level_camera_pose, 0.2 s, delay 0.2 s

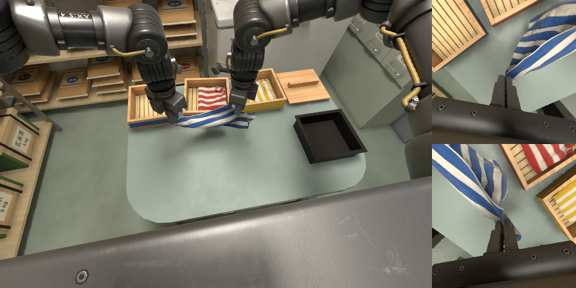R 74 520 421, 0 100 0, 31 0 95, 4. L -140 519 386, 0 100 0, 81 0 -58, 2. Camera 683, 0 87 49, 100 0 0
R518630355500600500531500595004 L465630346500600500581500442002

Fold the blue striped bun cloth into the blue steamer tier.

R519617356500600500531500595000 L465617346500600500581500442000
